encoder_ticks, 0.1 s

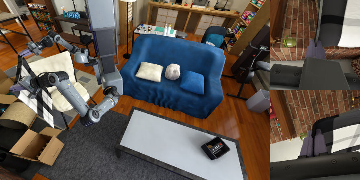R joints 114 46 -55 92 -68 -13 22, 611 -193 782, 89 42 -18, -16 -7 -98, 7. L joints 127 47 -69 97 -71 -17 36, 590 197 783, 94 -26 -21, -20 6 -98, 3. Torso joints 413. Base. Camera 166 894 1310, -31 -60 -74, -91 41 5
3342,2574,1421,3098,1279,1897,2297,7,3488,2578,1262,3151,1235,1859,2452,3,413,0,0,2048

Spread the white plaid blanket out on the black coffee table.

3341,2576,1421,3101,1281,1896,2295,0,3489,2577,1262,3150,1233,1859,2454,1,413,0,0,2124
